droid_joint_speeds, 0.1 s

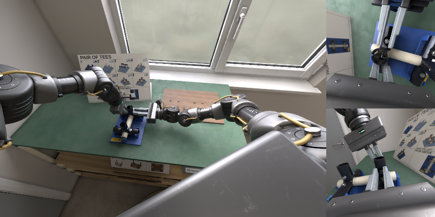R joints 48 37 -95 84 27 17 -123, 590 -84 83, 53 85 0, 85 -53 4, 15. L joints 95 -6 -125 67 -44 10 -133, 620 -34 83, 17 -21 -96, -82 51 -26, 8. Torso joints 765. Base. Camera 120 -32 655, 57 -27 -77, -43 -90 0

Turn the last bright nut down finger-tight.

[0.15, -0.06, -0.34, -0.07, 0.30, -0.04, -0.68, 0.91, 0.00, 0.00, 0.00, 0.00, 0.00, 0.00, 0.00, 1.00, 0.000, 0.000, 0.000, 0.00]
